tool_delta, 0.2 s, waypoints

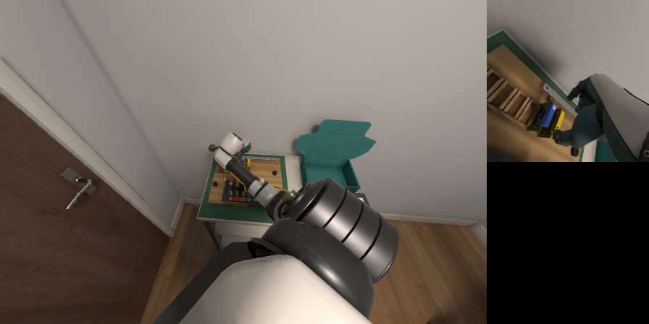R -3 629 576, 26 97 0, 6 -2 100, 38, tips 15 10 124, 14 83 125, 6 43 74, -10 40 66, -21 39 60. Base. Head -47 49. Camera 753, 0 76 65, 100 0 0

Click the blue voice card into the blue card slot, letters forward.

R501501505499500500501t500500500i500500500m500500499r500500500l500500500 B500500500
